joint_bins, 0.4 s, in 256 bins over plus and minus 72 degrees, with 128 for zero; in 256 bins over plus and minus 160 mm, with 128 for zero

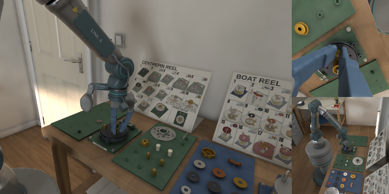R joints 67 10 126 2 46 -55, 192 -361 63, 1 4 -100, 22 97 4, 10. Torso joints 75. Base. Camera -368 -244 431, 86 -35 -37, -35 -93 7

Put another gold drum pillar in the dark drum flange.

128 129 129 128 126 128 22 128 128 128 128
